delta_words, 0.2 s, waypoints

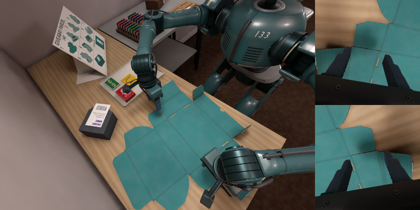R -78 533 367, 5 100 -7, -56 8 82, 60. L 116 534 77, -4 100 8, -55 -9 83, 60. Base. Camera 617, -10 83 55, 99 12 0

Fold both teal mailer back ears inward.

R left 12 down 3 near 4 tipaway 0 L left 9 down 4 near 10 tipaway 0 B500500500
